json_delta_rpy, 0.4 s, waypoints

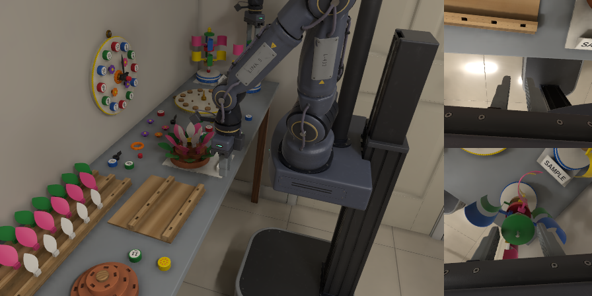R 407 -577 249, 0 1 -100, 68 -73 -1, 57. L 262 297 122, 0 0 -100, -4 -100 0, 23. Base. Camera 52 1056 680, 24 -81 -53, -95 -31 4

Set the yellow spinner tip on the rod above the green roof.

{"right": {"position": {"x": 0.1, "y": 3.3, "z": 46.9}, "rotation": {"roll": 0.1, "pitch": 0.1, "yaw": -0.5}}, "left": {"position": {"x": 0.2, "y": 0.0, "z": 0.0}}, "base": {"forward": -0.1, "left": 0.1, "turn_left": 0.0}}
